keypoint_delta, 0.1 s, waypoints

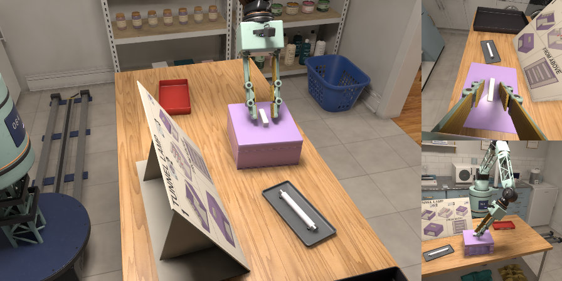R 148 568 826, 7 81 -59, -99 0 -11, 45. Camera 697, 0 64 77, 100 1 0

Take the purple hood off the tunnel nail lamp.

R500500499462500498538501506
